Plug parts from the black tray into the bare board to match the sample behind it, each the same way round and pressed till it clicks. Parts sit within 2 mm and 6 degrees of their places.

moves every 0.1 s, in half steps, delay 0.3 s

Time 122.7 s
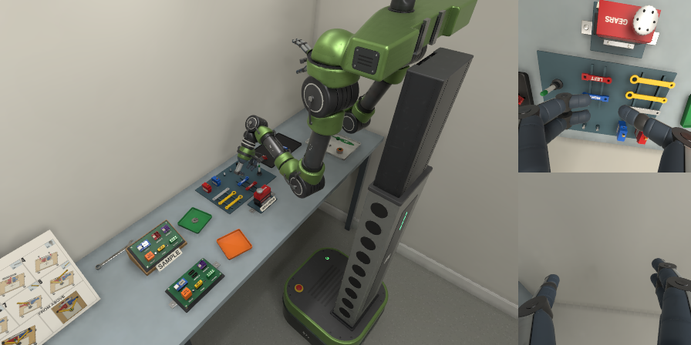C541 R548653646442521579488402517126t500425646i512574647m488574647e608694563 L488740536499600505433503426033t500526629i512475630m488475630e542698472

L567526688500560498500
L562550669502554500500
L552568642504546499500
L539580599504534499500
L526580563504522499500
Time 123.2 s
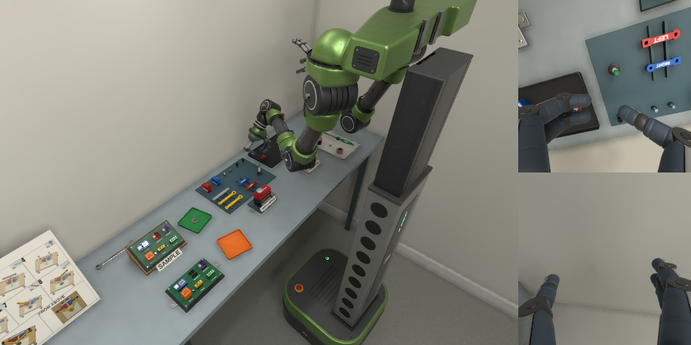C541 R548653646442521579488402517126t500425646i512574647m488574647e608694563 L501744574502600500409502459033t500526629i512475630m488475630e540689498

L513566530
L506548511
L500526502
hold
L500502498
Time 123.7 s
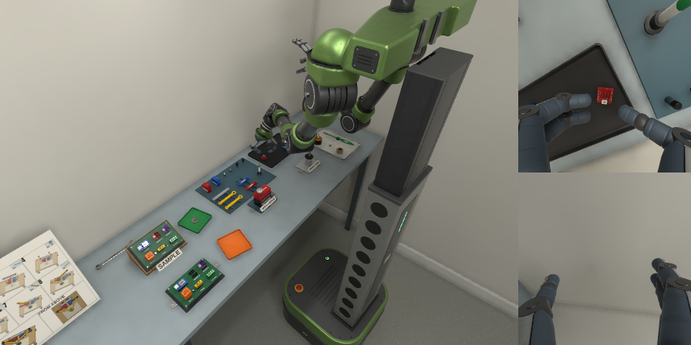C541 R548653646442521579488402517126t500425646i512574647m488574647e608694563 L506759588502600500404502474033t500526629i512475630m488475630e540682510

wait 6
L499498496
hold
L497498494
hold
L499498496
hold
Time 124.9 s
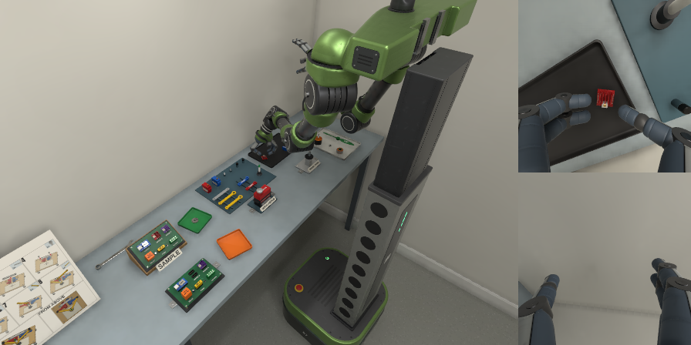C541 R548653646442521579488402517126t500425646i512574647m488574647e608694563 L506760588502600501404503474033t500526629i512475630m488475630e540682510

hold
L502504498t500498500i500501500m500501500
L503510495t500492496i500506498m500506498
L503514495500502500500t500497499i500502500m500502500
L501516496t500491496i500507498m500507498
L499518496t500502502i500499501m500499501
L500518498i500499501m500499501
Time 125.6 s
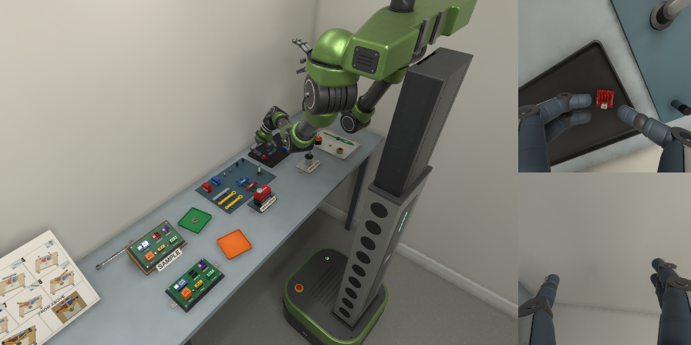C541 R548653646442521579488402517126t500425646i512574647m488574647e608694563 L506761588502600501404502474026t500521628i512478630m488478630e540682510

L499520496t500505503
L502520498
L501516496
L502512498
hold
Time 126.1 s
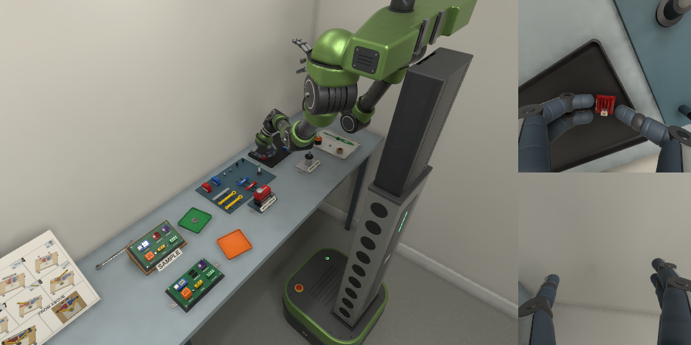C541 R548653646442521579488402517126t500425646i512574647m488574647e608694563 L506765587502600501403502474027t500522629i512479630m488479630e539681511

hold
hold
L499498496
hold
hold
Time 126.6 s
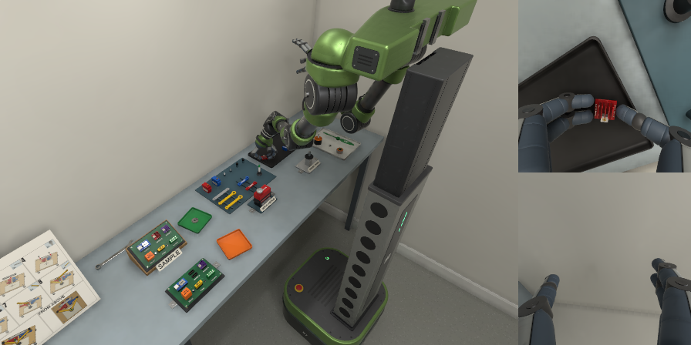C541 R548653646442521579488402517126t500425646i512574647m488574647e608694563 L506767587502600501403502474027t500523630i512478630m488478630e539680512

Lt500495500i500505500m500505500
hold
Lt500495500i500505500m500505500
Lt500495497i500503498m500503498
Lt500484489i500511494m500511494
Lt500476480i500519488m500519488
Lt500475480i500521488m500521488
Lt500479484
Li500519490m500519490
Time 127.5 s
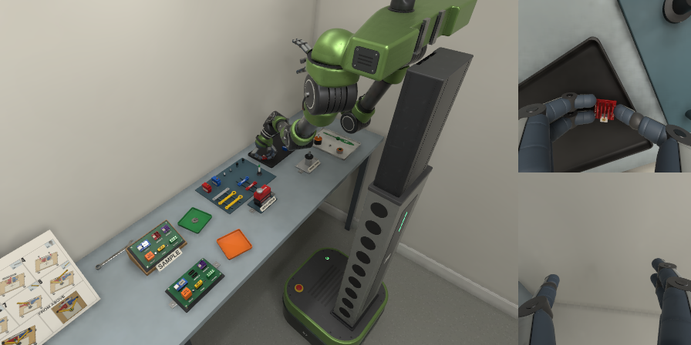C541 R548653646442521579488402517126t500425646i512574647m488574647e608694563 L506767587502600501403502474017t500517627i512482630m488482630e539680512

hold
L501500496
L501498496
L501494496
L499488496
L499482496
L500476498
L501480496
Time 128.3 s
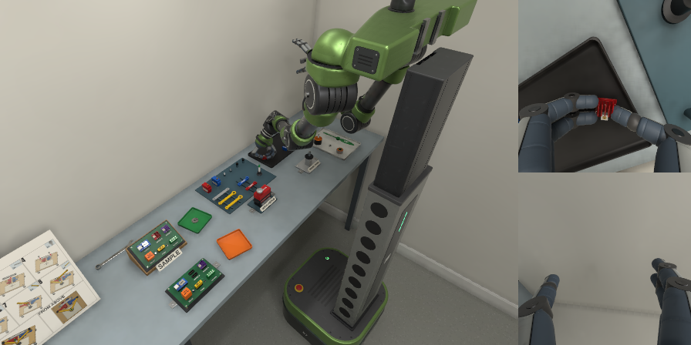C541 R548653646442521579488402517126t500425646i512574647m488574647e608694563 L506767587503600501403503474014t500515626i512484629m488484629e539681512

L502486498
hold
hold
hold
L499486496
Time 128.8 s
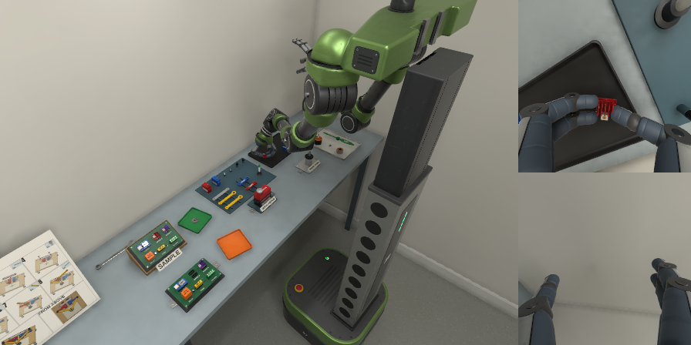C541 R548653646442521579488402517126t500425646i512574647m488574647e608694563 L506763587502600501403503474014t500515626i512484629m488484629e540682510

L497472492500498500500
L490444475500492500500
L482422450500482500500
L466404410500468500500
L453398374500456500500
L442410341502444502500
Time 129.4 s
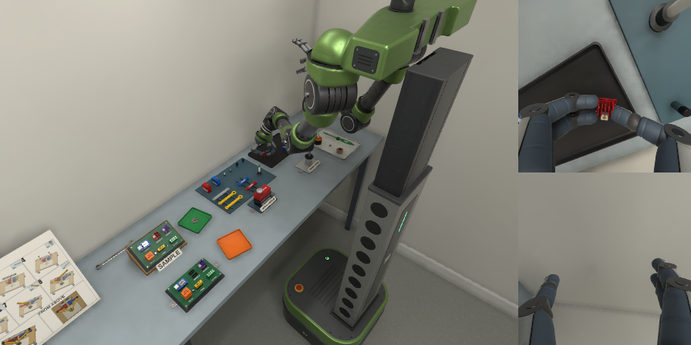C541 R548653646442521579488402517126t500425646i512574647m488574647e608694563 L506758586502600501404502472014t500515626i512484629m488484629e540685506

L435430322507438503500
L433456312513434504500
L433478310517434506500
L433492310517434507500
L433498310516434510500
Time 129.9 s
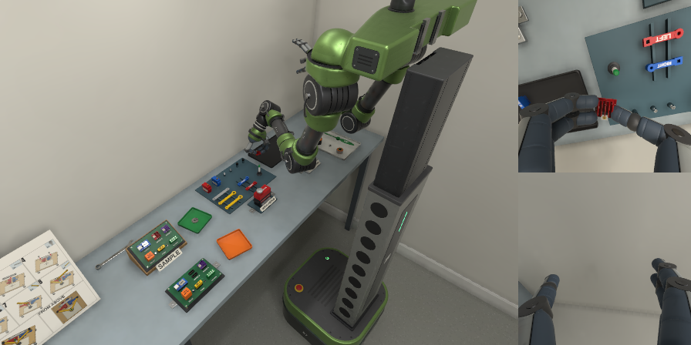C541 R548653646442521579488402517126t500425646i512574647m488574647e608694563 L495741559501600504418503443014t500515626i512484629m488484629e540695484

L431500312514432510500
L431500312511432508500
L431500312507432507500
L431500312503432504500
L431502314500434502500
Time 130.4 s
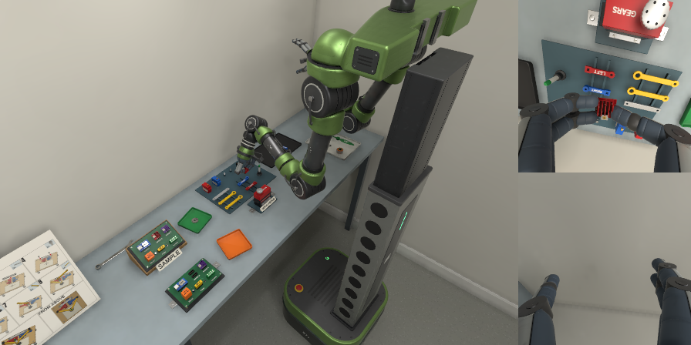C541 R548653646442521579488402517126t500425646i512574647m488574647e608694563 L481739522491598515452509413014t500515626i512484629m488484629e548699461

L431502314500432502500
L431502314498432502500
L431500314498432502500
L431500312498434502500
L431502312500434502500
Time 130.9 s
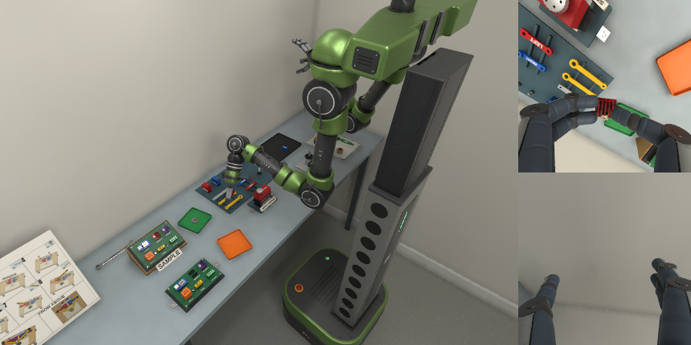C541 R548653646442521579488402517126t500425646i512574647m488574647e608694563 L467739485483598512495512401014t500515626i512484629m488484629e552700456

L431512312500434500500
L429524312502432500500
L430544316501434494500
L433564322502436490500
L442576345503446479500
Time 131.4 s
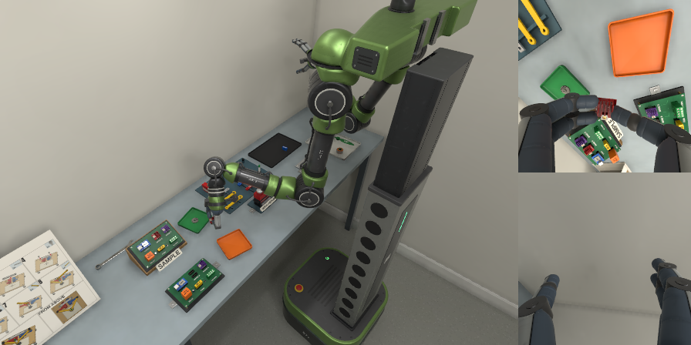C541 R548653646442521579488402517126t500425646i512574647m488574647e608694563 L453740448479598505540513409014t500515626i512484629m488484629e540699457

L453580376506456475500
L469564418506472475500
L483546452505484481500
L495522479502492488500
hold
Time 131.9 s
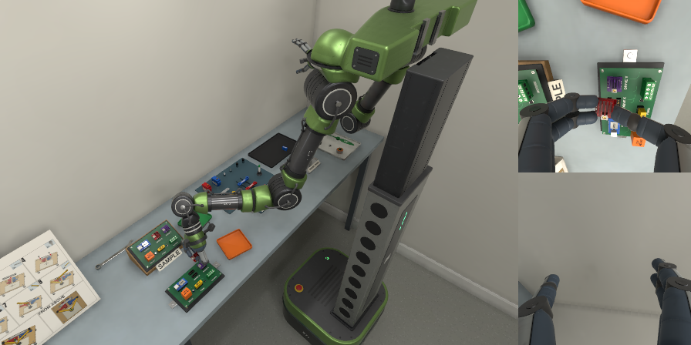C541 R547653645442521579488402517126t500425646i512574647m488574647e608694563 L441753417490599501572508431014t500515626i512484629m488484629e516692448

hold
hold
L502500500
L502500500
hold
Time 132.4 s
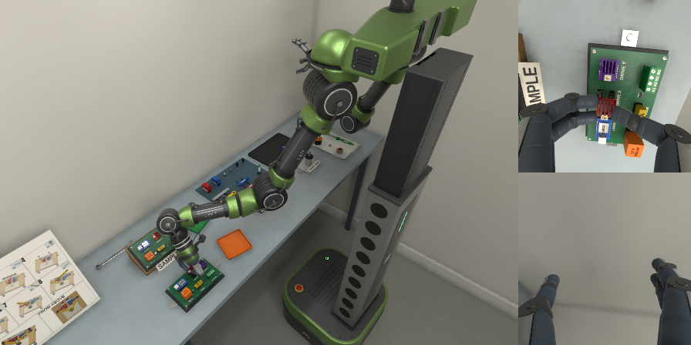C541 R547653645442521579488402517126t500425646i512574647m488574647e608694563 L439758413497600503576504435014t500515626i512484629m488484629e510689445

hold
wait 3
L505496503
hold
hold
hold
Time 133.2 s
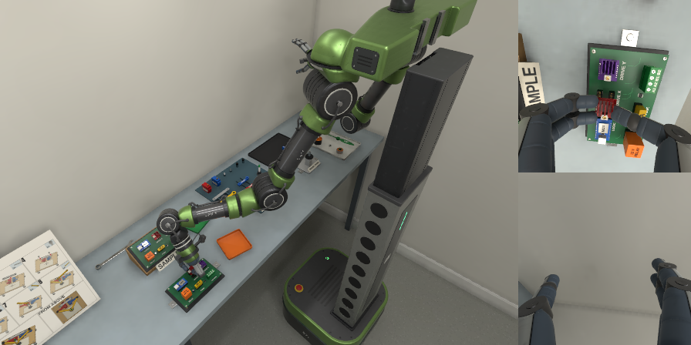C541 R547653645442521579488402517126t500425646i512574647m488574647e608694563 L439758413497600503576504435014t500515626i512484629m488484629e510690446

hold
L504504501
L504510501
L504514501498502498500
L502512502
L502510502
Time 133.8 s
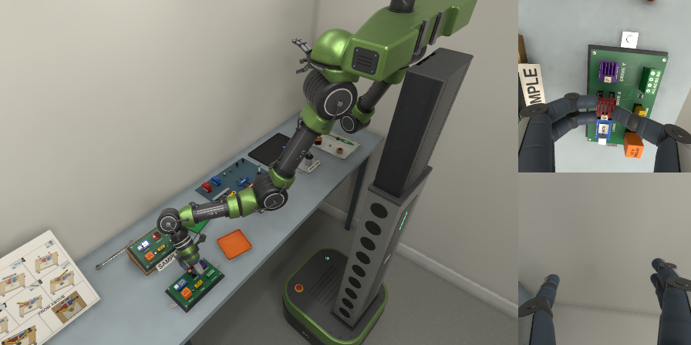C541 R547653645442521579488402517126t500425646i512574647m488574647e608694563 L440758414497600503576504435014t500515626i512484629m488484629e511690446

L502510500500500500500
L502510500
L504512499
L504514501
L506518501
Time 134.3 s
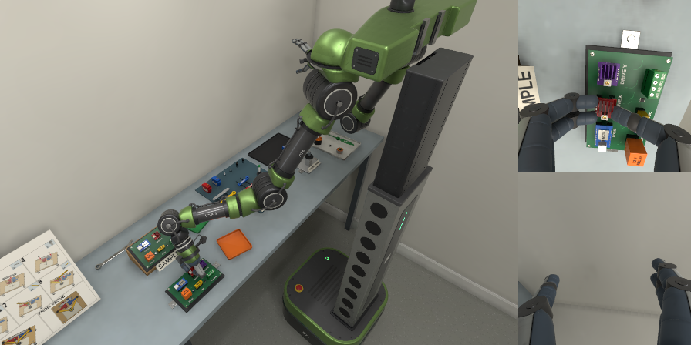C541 R547653645442521579488402517126t500425646i512574647m488574647e608694563 L440761414498600502576503435014t500515626i512484629m488484629e510689446

L506524501
L508530501
L509534503
L509532503
L509520503
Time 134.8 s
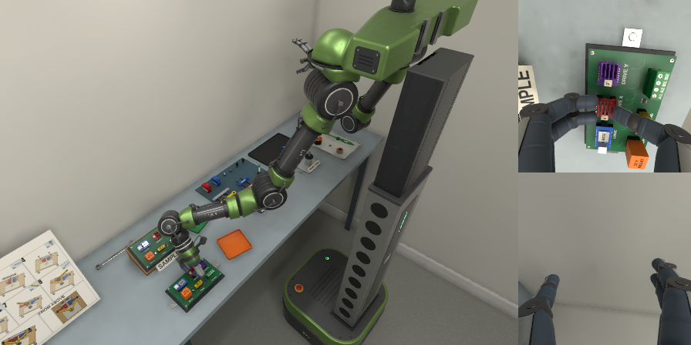C541 R548653646442521579488402517126t500425646i512574647m488574647e608693563 L440762414497600502576503435014t500515626i512484629m488484629e509689446

L509512503
L507506503
L506498501
hold
hold
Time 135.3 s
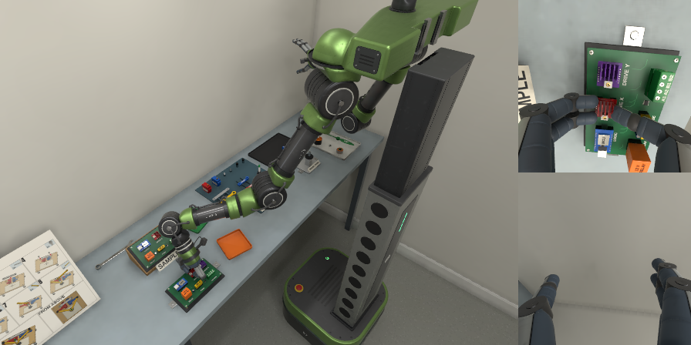C541 R548653646442521579488402517126t500425646i512574647m488574647e608694563 L440763414497600502576503435014t500515626i512484629m488484629e509689446

hold
hold
Lt500488492i500510495m500510495
Lt500501500i500501500m500501500
Lt500502500i500499500m500499500
Lt500503500i500497500m500497500
